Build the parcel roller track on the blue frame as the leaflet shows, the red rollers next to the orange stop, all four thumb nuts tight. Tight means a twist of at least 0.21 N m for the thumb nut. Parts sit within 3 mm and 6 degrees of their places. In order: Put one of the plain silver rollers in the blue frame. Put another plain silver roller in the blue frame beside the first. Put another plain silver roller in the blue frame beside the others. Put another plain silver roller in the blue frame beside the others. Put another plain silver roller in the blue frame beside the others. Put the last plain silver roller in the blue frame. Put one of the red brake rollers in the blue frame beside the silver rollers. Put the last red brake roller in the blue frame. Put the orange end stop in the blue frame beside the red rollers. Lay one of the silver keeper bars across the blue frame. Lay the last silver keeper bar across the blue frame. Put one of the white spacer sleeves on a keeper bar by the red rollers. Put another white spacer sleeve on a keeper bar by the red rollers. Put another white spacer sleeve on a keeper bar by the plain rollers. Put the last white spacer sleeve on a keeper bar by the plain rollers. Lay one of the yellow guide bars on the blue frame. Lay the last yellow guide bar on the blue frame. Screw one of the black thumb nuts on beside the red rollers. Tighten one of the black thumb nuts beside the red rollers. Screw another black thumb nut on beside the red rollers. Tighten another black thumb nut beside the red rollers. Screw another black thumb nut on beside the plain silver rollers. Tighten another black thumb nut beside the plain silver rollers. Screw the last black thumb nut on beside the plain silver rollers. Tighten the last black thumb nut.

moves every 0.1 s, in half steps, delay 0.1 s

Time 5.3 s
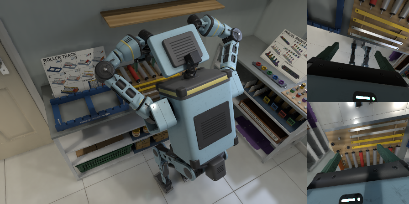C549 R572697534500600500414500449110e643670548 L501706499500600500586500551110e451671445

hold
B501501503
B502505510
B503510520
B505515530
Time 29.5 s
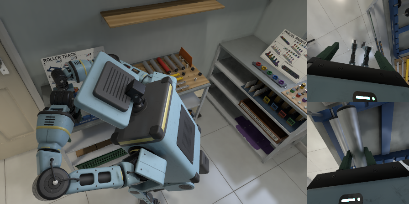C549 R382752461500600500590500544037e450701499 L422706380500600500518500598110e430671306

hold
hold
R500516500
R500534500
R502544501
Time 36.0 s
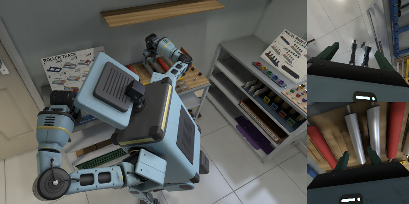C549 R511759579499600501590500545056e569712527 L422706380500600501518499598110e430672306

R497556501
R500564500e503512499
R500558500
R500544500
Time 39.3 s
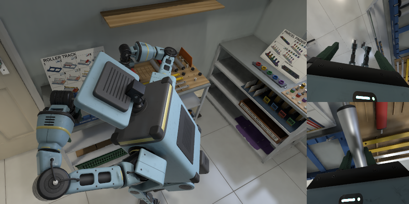C549 R462746516500600501590500544037e537708540 L422706380500600500518500598110e430672306

R417498428
R414498431e385494504
R412498435e385490495
R410500438499502502500e389490486
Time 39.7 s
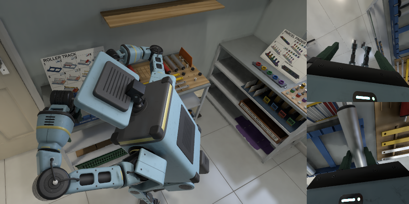C549 R444746502500600500590500544037e512707541 L422706380500600500518500598110e430671306

R410502438e391494478
R410502438e391496469
R410502438e396496462
R409502440e401496456
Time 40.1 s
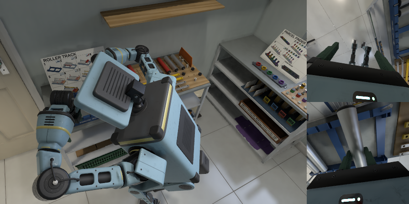C549 R424747488500600500590500544037e489706534 L422706380500600500518500598110e430671306

R410504438e403496448
R408506437e411500445
R411508441e414500438
R415510445e423498435
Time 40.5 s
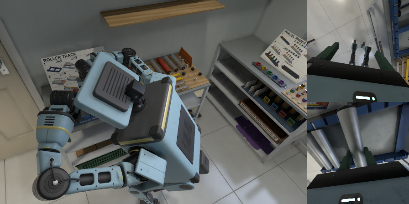C549 R405749475500600500590500544037e469706522 L422706380500600500518500598110e430672306

R427510453
R444512464
R463510475
R476508486
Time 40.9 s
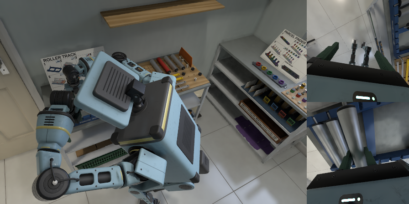C549 R395751468500600500590500544037e458706512 L422706380500600500518500598110e430671306

R487506494
R495504497
hold
hold
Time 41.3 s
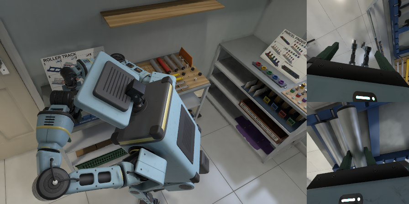C549 R393753467499600500590501544037e457707510 L422706380500600500518500598110e430671306

hold
R502514501
R500532500
R500544500
R500544500
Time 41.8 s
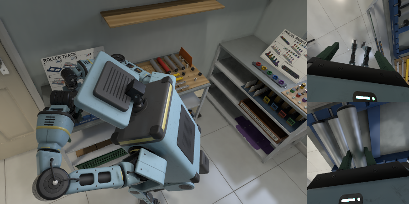C549 R393757467499600500590501544037e457710510 L422706380500600501518500598110e430671306

R501542498
R501538498
R500528500
R500518500
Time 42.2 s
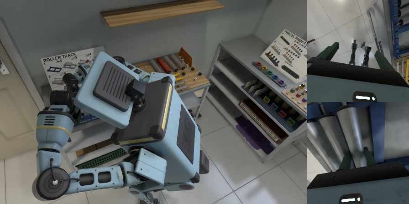C549 R393767467499600500590501544037e457714510 L422706380500600501518500598110e430671306

R500510500
hold
R500500500
hold
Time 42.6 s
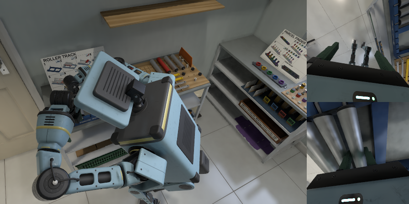C549 R393769467499600500590501544037e457715510 L422706380500600501518500598110e430671306

hold
R502500501500500500510
R502500501500500500506
hold
hold
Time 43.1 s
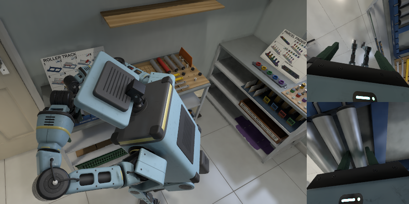C549 R393769467499600500590501544043e457715511 L422706380500600501518500598110e430671306

R500490500
R500470500
R512456508
R529454523
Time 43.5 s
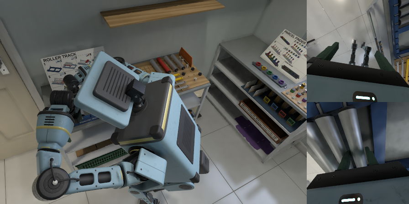C549 R393765467499600500590501544043e458712512 L422706380500600501518500598110e430671306

R548462543500500500513
R566476561
R577488571
R581492571e583492563
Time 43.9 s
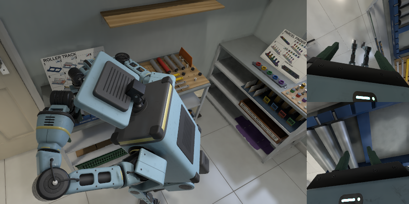C549 R405758477499600500590501544056e470710524 L422706380500600501518499598110e430671306

R583494572
R581496571
R582498574
R580498573
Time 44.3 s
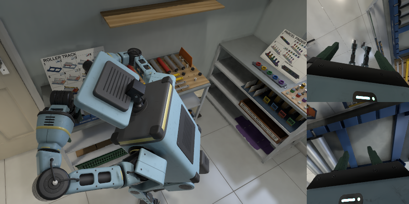C549 R422757493499600500590501544056e491710535 L422706380500600501518499598110e430671306

R582500574
R581500571
R581500571
R583500572
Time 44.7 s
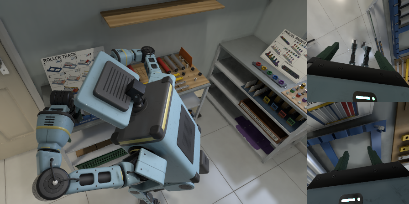C549 R440757509499600500590501544056e513709541 L422706380500600501518499598110e430671306

R581500571
R580500573
R580500573e596498491
R582500574e596502485
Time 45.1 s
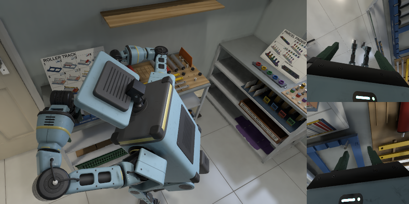C549 R457757524499600500590501544056e536708540 L422706380500600501518499598110e430671306

R583500572e588504479
R580500573
R580500573
R582500574501498498500
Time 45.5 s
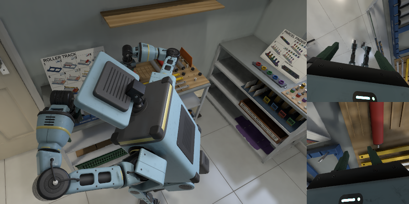C549 R475757540499600500590501544056e554709535 L422706380500600501518499598110e430671306

R581500571
R582500574e554504471
R580500573e550506471
R581502571e542502474
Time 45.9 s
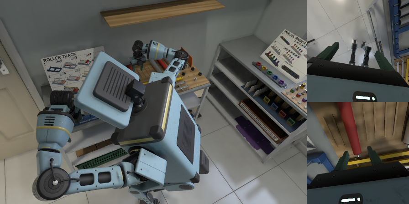C549 R494757558499600500589501545056e566709529 L422706380500600501518499598110e430672306

R581500571e533500478
R582500574e527500482
R580502573e518502486
R579502570
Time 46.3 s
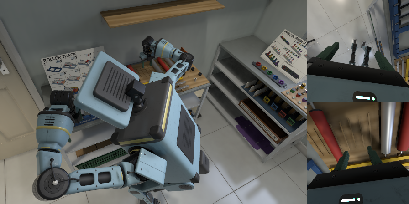C549 R512757573499600500590501545056e572709525 L422706380500600501518499598110e430671306

R569500563
R557500552
R541502538
R530502526
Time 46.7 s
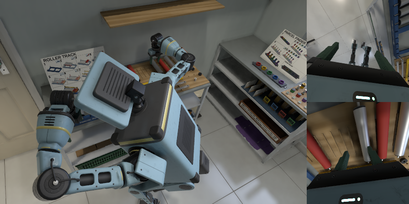C549 R524757585499600500590501545056e572708524 L422706380500600501518499598110e430672306

R517500515
R509500509
hold
hold
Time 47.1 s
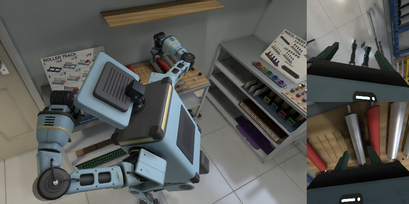C549 R527758587500600500590500545056e572708524 L422706380500600501518499598110e430672306

R500500500
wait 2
R498518499e504512497
R497538496
R497556496
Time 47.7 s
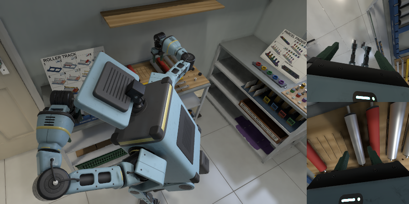C549 R527760587499600500590500545056e572709524 L422706380500600501518500598110e430671306

R498564499
R500556500e501514498
R500542500e501514498
R500526500
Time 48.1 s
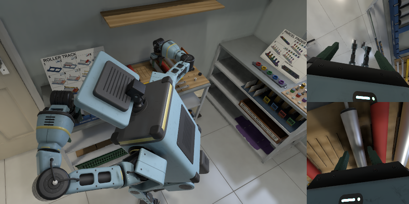C549 R526773587500600500590500544056e572712524 L422706380500600501518500598110e430671306

R500514500
hold
hold
hold
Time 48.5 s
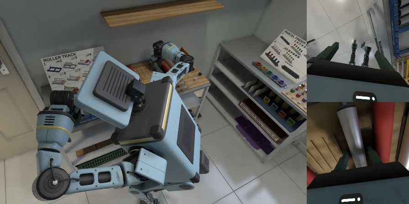C549 R526775587500600500590500545056e572712525 L422706380500600501518500598110e430671306

R500500500500500500471
hold
hold
hold
hold
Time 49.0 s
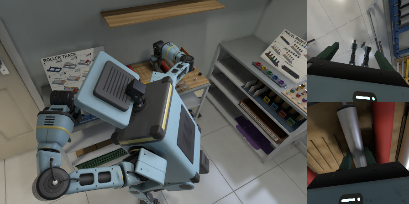C549 R526775587500600500590500544037e572712525 L422706380500600501518500598110e430671306

hold
R500490500
R500470500
R494448495
R486432484e504490497
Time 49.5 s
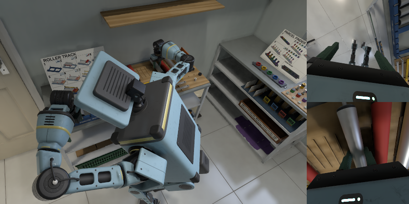C549 R526768586500600500590500544037e573710524 L422706380500600500518500598110e430671306

R470432465e508492493
R452440448e508492493
R440448435e500492500
R436458426e496494503
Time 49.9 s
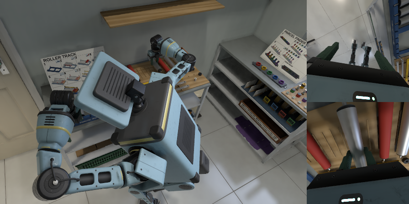C549 R517756576500600501590500544037e574708523 L422706380500600500518500598110e430672306

R433466423e493498505
R430472424e486498511
R428476420e479502516
R430480421
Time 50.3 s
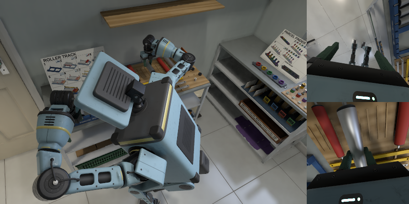C549 R503750560500600501590500544037e571708525 L422706380500600500518500598110e430672306

R430484421
R430486421
R428488420e452502530
R428490420e447504532
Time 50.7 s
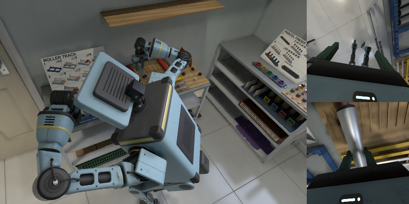C549 R488747542500600500590500544037e563708531 L422706380500600500518500598110e430672306

R427492422e432502534
R429494423
R426496424
R425498426
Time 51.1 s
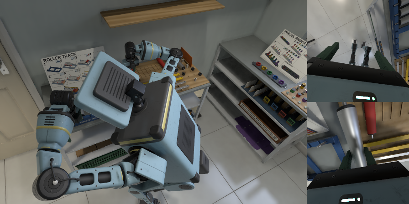C549 R472746526500600500590500544037e547707538 L422706380500600500518500598110e430671306

R422498426
R421498430
R419500434499502502500
R418500435
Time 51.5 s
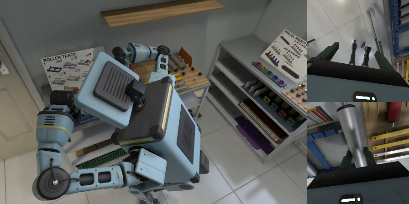C549 R453747509500600500590500544037e525708541 L422706380500600500518500598110e430671306

R415500436
R415502436e390500488
R415502436
R414500438
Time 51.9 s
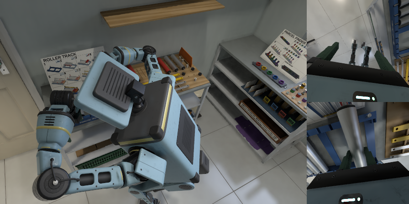C549 R435747495500600500590500544037e500709539 L422706380500600500518500598110e430672306

R414504438
R415508441
R415508441
R417508442
